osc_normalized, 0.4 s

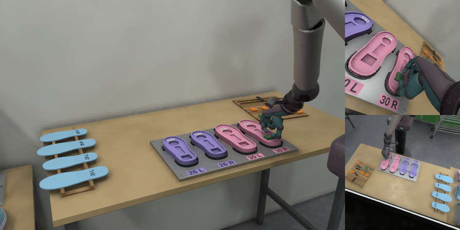R 489 34 34, 0 0 -100, 100 -1 0, 12, tips 17 28 106, 17 66 108, 6 43 74, -10 40 65, -21 39 59. Base. Camera -315 741 555, 85 -35 -40, -39 -92 -1

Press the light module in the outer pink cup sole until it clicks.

[0.000, 0.000, 0.000, 0.000, 0.000, 0.000, 0.90, 0.000, 0.000, 0.000, 0.007, -0.026, 0.001, 0.000, 0.000, 0.000, 0.000, 0.000, 0.000, 0.001, -0.001, 0.006, 0.000, 0.000, 0.000]
